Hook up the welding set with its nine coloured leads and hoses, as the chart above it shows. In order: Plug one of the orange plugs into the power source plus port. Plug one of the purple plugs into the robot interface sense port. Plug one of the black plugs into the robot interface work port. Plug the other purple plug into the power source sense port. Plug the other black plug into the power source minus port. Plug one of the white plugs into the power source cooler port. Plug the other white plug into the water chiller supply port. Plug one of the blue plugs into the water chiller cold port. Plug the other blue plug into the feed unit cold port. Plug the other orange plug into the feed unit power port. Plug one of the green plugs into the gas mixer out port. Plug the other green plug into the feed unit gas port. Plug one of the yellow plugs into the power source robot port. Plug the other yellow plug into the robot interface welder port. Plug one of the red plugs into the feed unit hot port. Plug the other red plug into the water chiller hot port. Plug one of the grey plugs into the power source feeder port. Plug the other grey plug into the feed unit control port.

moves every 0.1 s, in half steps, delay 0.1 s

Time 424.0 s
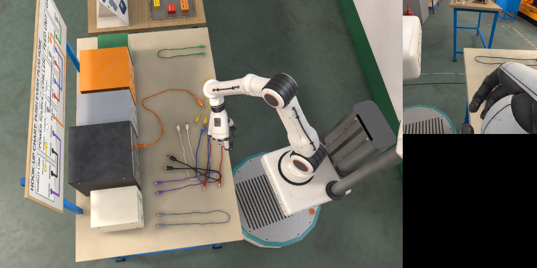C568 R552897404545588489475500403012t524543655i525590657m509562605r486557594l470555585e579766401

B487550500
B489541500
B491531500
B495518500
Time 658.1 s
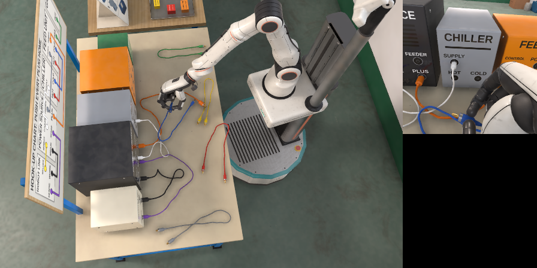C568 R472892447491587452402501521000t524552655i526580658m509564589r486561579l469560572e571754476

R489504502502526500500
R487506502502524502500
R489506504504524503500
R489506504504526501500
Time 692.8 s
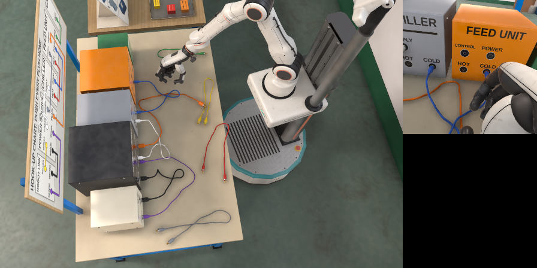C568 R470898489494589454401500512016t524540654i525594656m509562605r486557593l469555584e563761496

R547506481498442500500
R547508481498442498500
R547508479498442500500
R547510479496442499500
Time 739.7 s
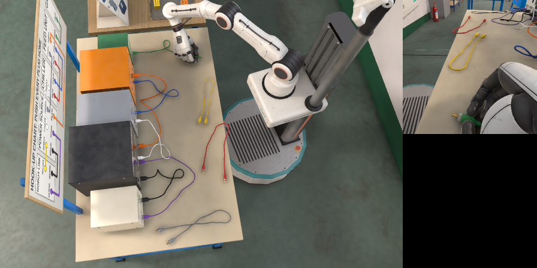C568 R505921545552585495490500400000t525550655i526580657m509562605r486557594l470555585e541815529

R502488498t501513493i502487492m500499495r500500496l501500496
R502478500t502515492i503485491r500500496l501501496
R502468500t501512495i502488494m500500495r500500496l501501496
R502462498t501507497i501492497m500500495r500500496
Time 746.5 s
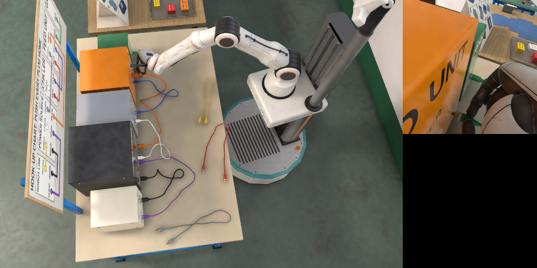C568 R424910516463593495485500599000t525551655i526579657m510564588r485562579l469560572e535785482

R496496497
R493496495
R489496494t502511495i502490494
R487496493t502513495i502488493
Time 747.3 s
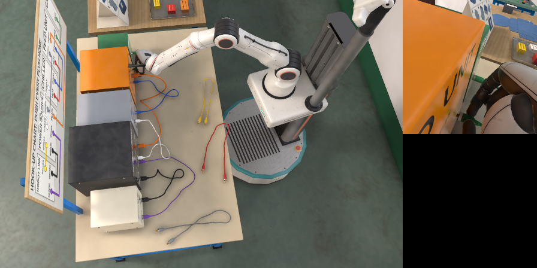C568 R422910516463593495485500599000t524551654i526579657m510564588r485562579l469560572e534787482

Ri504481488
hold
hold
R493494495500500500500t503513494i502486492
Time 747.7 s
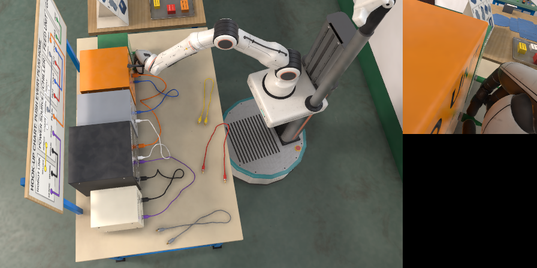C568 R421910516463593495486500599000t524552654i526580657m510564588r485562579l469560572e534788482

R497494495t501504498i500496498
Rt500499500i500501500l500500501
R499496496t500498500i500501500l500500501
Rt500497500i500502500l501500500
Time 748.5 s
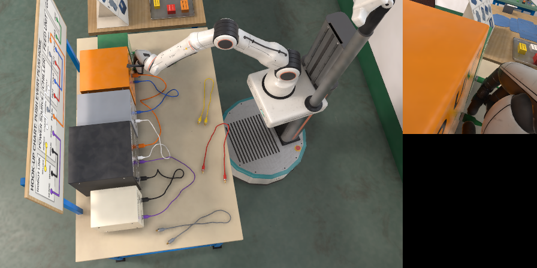C568 R420910515463593495486500599003t523549654i526583657m510564589r486562579l468560572e534787481

R555468513496500520500m499500509r500497508l501499504
R557470511497500516500i500499500m499500508r500500506l501498507
R542480506i500499500m500499506r500500506l501499506
R520490502m500500503r500500503l501498504
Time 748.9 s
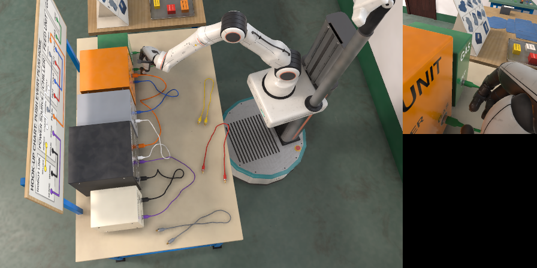C568 R429903517453588493486500599014t524542654i525592656m509563601r486557589l469557579e542777483

R508496502m500500502r500500503l501500502
Rr500500502
hold
Rm500500501
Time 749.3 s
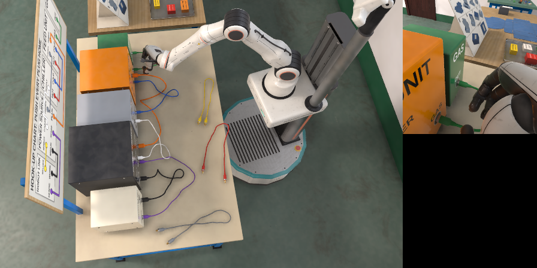C568 R432902517453588493486500599013t524542654i525591656m509562604r486558592l470555584e544775483

hold
hold
R502498500
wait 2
R526486505502494500500
R549476512502486500500t500497500i499503500
R560474516502478502500t499491501i498508500
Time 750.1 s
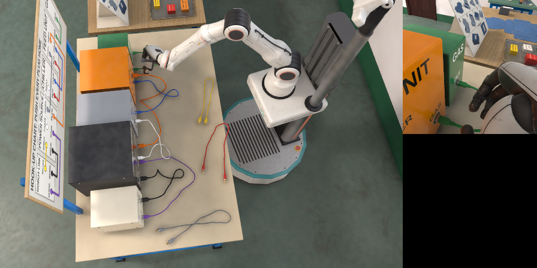C568 R434902518454588493484499599013t524542654i525591656m509562605r486557594l470556584e545773483

R562482516502474500500t497487507i497513506
R560490516502474500500t494486515i497516517
R554492515502476502500t498485519i499513519
R551494512502478502500t502486514i500509512
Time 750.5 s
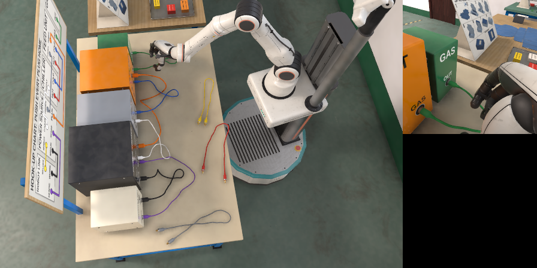C568 R447897521455588487467497594033t521529662i522605665m509562605r486557594l470556584e555765487

R547494511502478500500t502491507i500508505
R547494511502478500500
R545496511502478502500t502498500
R547496511502476502500t502498500
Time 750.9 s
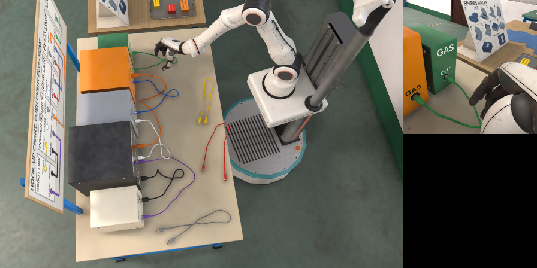C568 R457897523457588481452495588053t522516676i521618678m509562605r486557594l470556584e562760491

R548496514502476502500t499498500
R550498514502476502500
R553498512502474502500
R555498513502472502500
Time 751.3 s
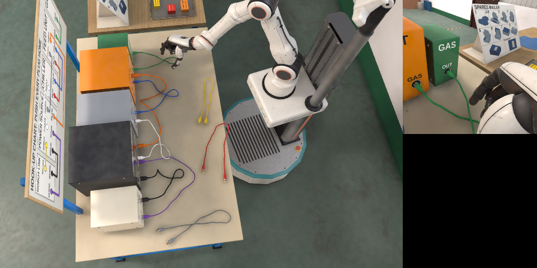C568 R467897525459588477439493579055t523514676i521619678m509562605r486557594l470556584e568758495

R562500516502468502500
R569500520501464504500
R575502521501462504500
R583502523501458504500
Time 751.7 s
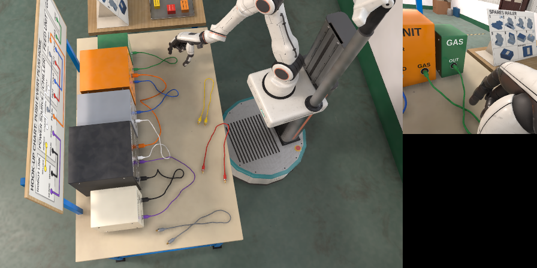C568 R481897529464588470422489561055t521514676i521619678m509562605r486557594l470556584e575757502

R591504524501454504500
R581502522499460504500
R560502516498472502500
R535502509498484500500
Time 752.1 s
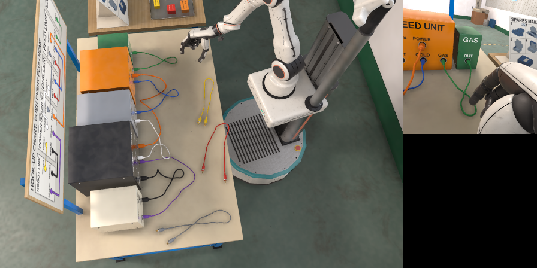C568 R500897533471588462408485535055t521514676i521619678m509562605r486557594l470556584e581758512

R509500504500494500500
hold
hold
hold
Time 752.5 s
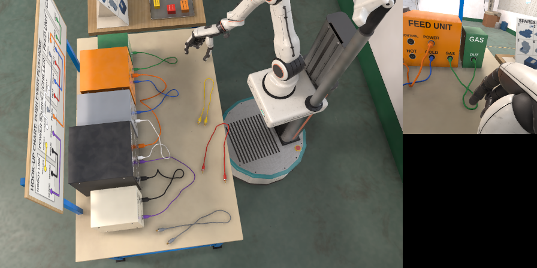C568 R504898534474587459406485529055t521514676i521619678m509562605r486557594l470556584e582759515

hold
R500500498
hold
R498500498
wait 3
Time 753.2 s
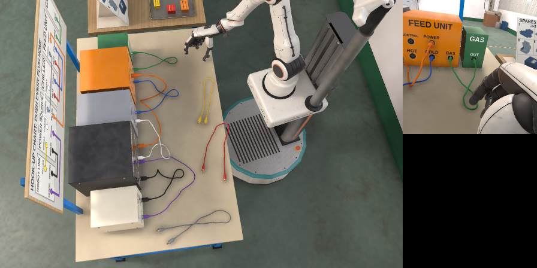C568 R504898534474588459405485529055t521514676i521619678m509562605r486557594l470556584e582759515

B501502500
B503509500
B507520500
B511531500
B514541500
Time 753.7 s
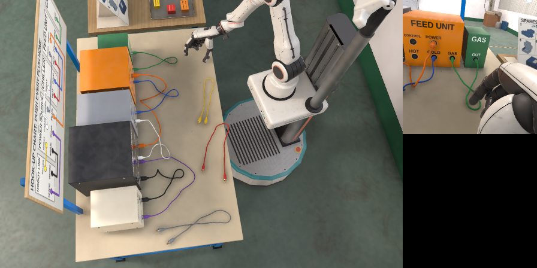C568 R504898532474587459405485529055t521514676i521619678m509562605r486557594l470556584e582759511

B516549500
B519555500
B521559500
B522563500
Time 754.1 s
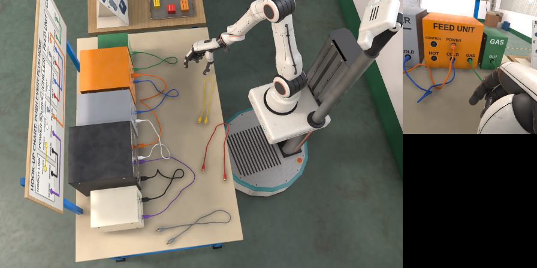C568 R504898509474587459405485529055t521514676i521619678m509562605r486557594l470556584e582759489

B521562501
B520559501
B519555500
B517549500
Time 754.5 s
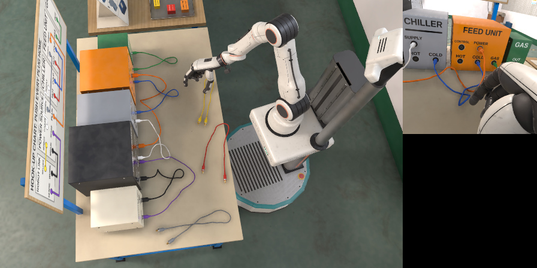C568 R504898483474588459405485529055t521514676i521619678m509562605r486557594l470556584e582759461

B514541500
B510532500
B507520500
B503509500
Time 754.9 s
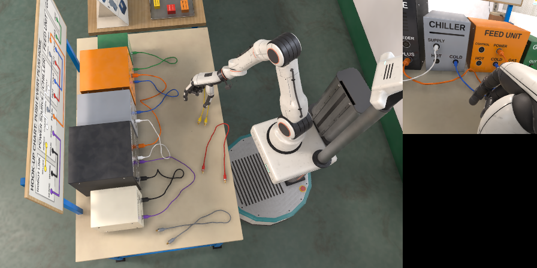C568 R504898460474588460405485529055t521514676i521619678m509562605r486557594l470556584e583759441

hold
hold
hold
hold
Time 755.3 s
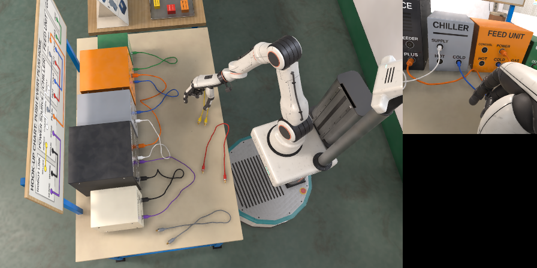C568 R504898459474588460405485529055t521514676i521619678m509562605r486557594l470556584e583759439

R499518496
R500536492
R498542489
R498534489
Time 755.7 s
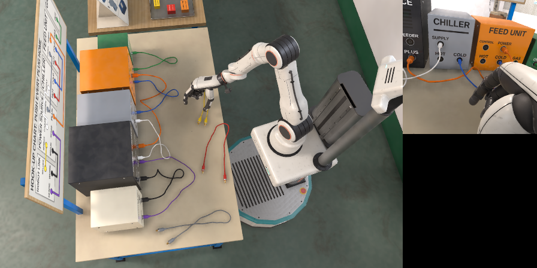C568 R504902458474588459405485529055t521514676i521619678m509562605r486557594l470556584e581761442

R500518492
R501504496
hold
hold
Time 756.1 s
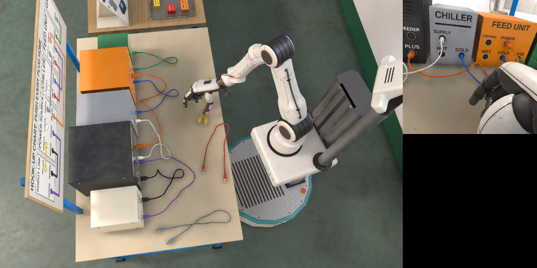C568 R504907456474588459405485529055t521514676i521619678m509562605r486557594l470556584e578764444

R495506475501504506500
R491514453502506511500
R494526458
R498532479
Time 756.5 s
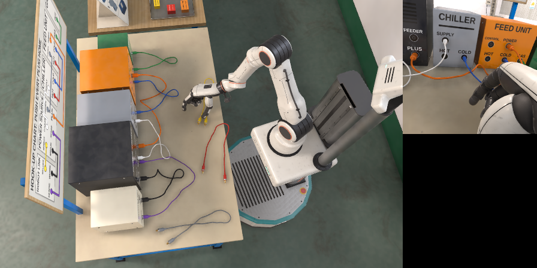C568 R502909451469587461407481531055t521514676i521619678m509562605r486557594l470556584e576764444

R504526491500500502500
R511516494
R522506494
R526500491
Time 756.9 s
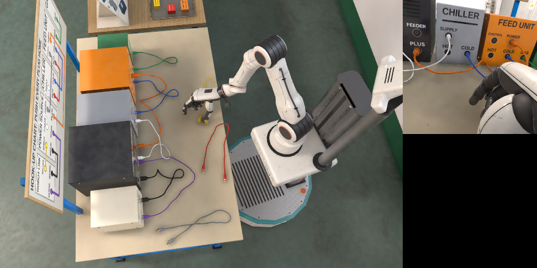C568 R503914449469586461407480531055t521514676i521619678m509562605r486557594l470556584e573768447

R529498489
R529498489
R529500489
R526500491500500498500t500503500i500497500
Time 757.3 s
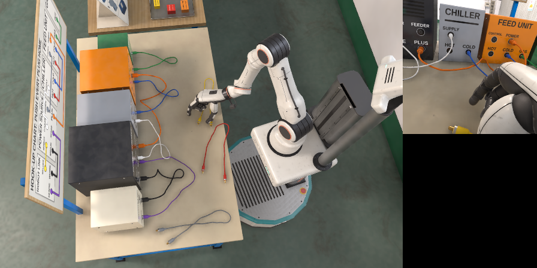C568 R509914447468586461407480531055t521514676i521619678m509562605r486557594l470556584e575767447

R511504494497498493500t500506500i500495500
R498508498494496487500t500506499i500492495
R490510498495496483500t501509492i501489485
R488508500496498481500t501511483i501492487
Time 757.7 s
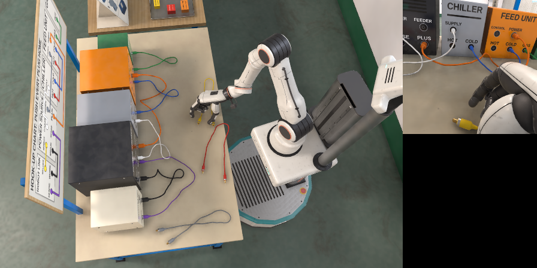C568 R512915446474587458406487530045t522520676i521611675m509562605r486557594l470556584e576766447

R488508498495496483500t500508485i502492484
R490508500497496485500i502490491
R496510499500498490500t501505493i502490494
R500510500t502511494i500496499
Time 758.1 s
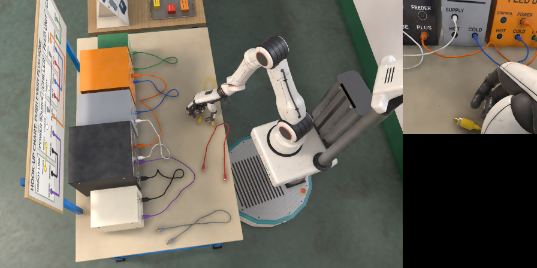C568 R510917446486588455404499528029t522530660i524598657m509562605r486557594l470556584e574766445

R500512500t502510496i501495500
R500512500t501507499i500496500
R500508498t499494502i500498500
Rt500502498i501492497m500500497r500500497l500500498
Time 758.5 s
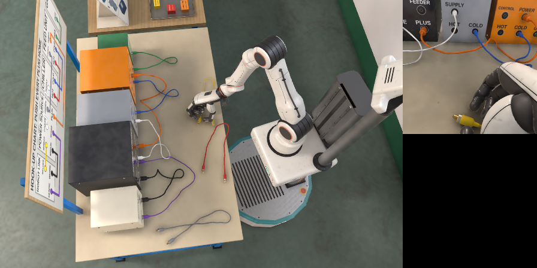C568 R510920446487588455404500528015t524540655i525592656m509562605r486557594l470556584e572768446

Rt500502499i500499500m500500501r499500500l500500501
Rt501506498i501496499m500500499r500500499l501500500
Rt501509498i501494498m500500496r500501497l501501497
Rt500501501i499502501m500500501r500500501l500500501
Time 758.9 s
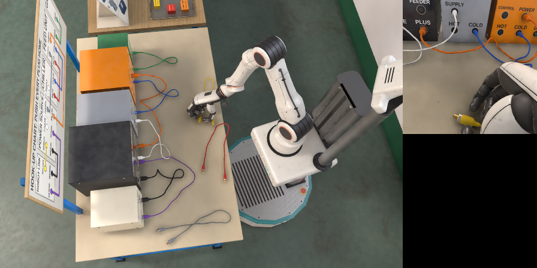C568 R510920446487588455404500528012t524542654i525589656m509562604r486557593l470556584e572768446

Rt500499501
R500502498i499505502m500500503l500500502
R500506498500498500500m500500501l501500500
R500508498
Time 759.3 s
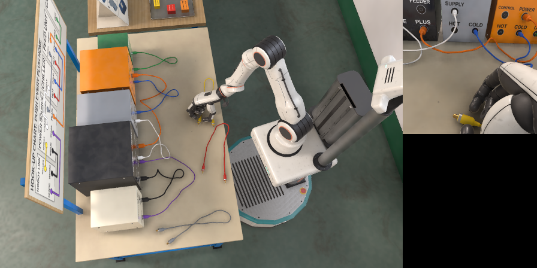C568 R510921445487588455404500528012t524543655i525591657m509562605r486557594l469556585e572768446

R500508500
R502508498
R502506498
R500498498
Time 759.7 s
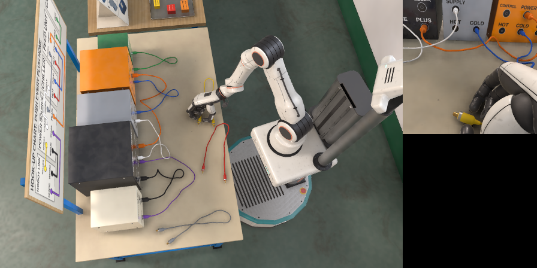C568 R510922446487588455404500527012t525543654i525591656m509561605r486557594l470556584e571770447

R500498498
Ri500501500
hold
hold
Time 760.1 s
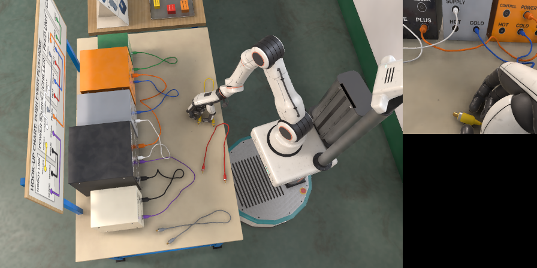C568 R509922446487588455404500528012t525542654i525591656m509561605r486557594l470556584e571769447

hold
R502496498494498501500t500503500i500497500
R502494498489498502500t500505500i500495500
R502494500491498502500
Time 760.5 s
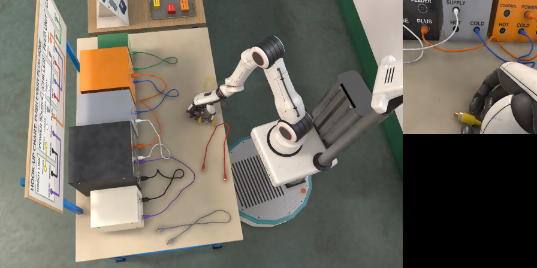C568 R510922445487587453404500527011t525544654i525590656m509561605r486557594l470556584e571770448

Rt500503500i501495500
Ri501496500
Rt499502500i500497500
Rt500502500i500496500
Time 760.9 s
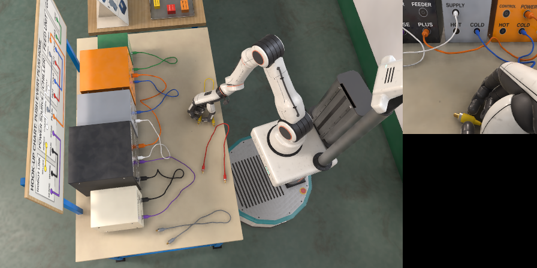C568 R510921445487586450403500526004t525548654i526584657m509561605r486557594l470556584e571771449

Rt500503500i500495500
Rt500504500
Rt500499500i500499500
Rt501504498i501496498m500500499r500500499l500500499
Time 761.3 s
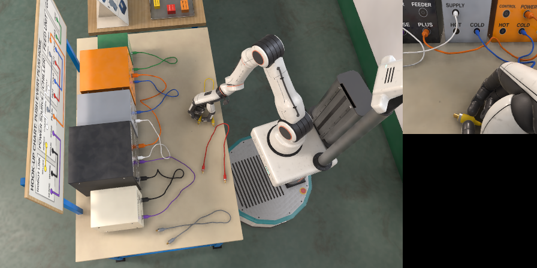C568 R510921445487586450403500526000t524550655i526581657m509561605r486557594l470556584e571771449

Rt501509495i502491494m500500496r500500496l500500496
Rt502514493i503486492m500499495l501500496
R500494498m500500495r500500496l501501496
R500486498t501511495i502490495m500500495r500500496l501501496
